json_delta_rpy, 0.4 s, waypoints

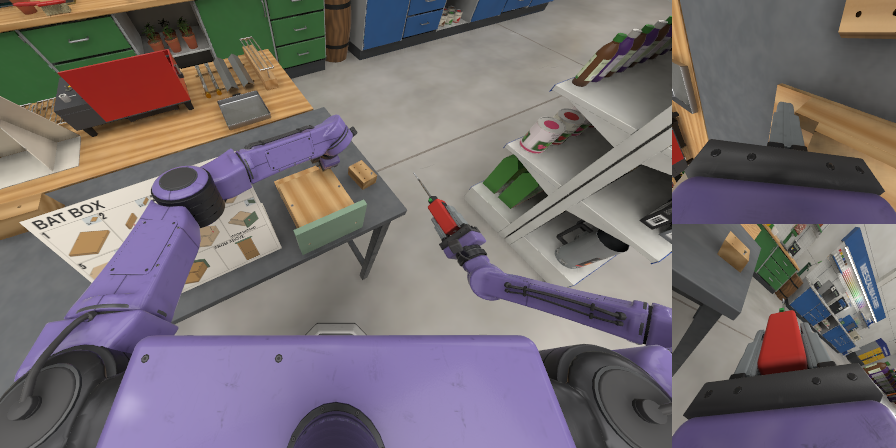R 467 -321 71, 97 21 -14, 23 -49 84, 46. L 667 53 89, 45 23 -87, -77 -40 -50, 0. Base. Head 0 60. Camera 117 -1 637, 50 0 -87, 0 -100 0

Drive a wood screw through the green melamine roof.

{"right": {"position": {"x": -140.3, "y": 91.6, "z": -16.6}, "rotation": {"roll": 13.1, "pitch": -0.7, "yaw": 7.5}, "grip": 0.38}, "left": {"position": {"x": 0.1, "y": -0.2, "z": -0.2}}}
